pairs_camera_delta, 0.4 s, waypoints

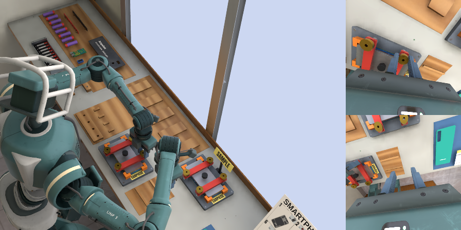R -20 232 1597, -5 64 76, 54 66 -52, 40. L -119 152 1816, -5 64 77, 69 57 -44, 25. Base. Camera 1545, 5 -64 -77

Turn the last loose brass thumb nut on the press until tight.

R: position x=+0 y=+0 z=+0 | L: position x=+0 y=+1 z=-1 rotation rx=-2.5 ry=+34.8 rz=+42.1 grip=-3 | base forward=+0 left=+0 turn_left=+0.0
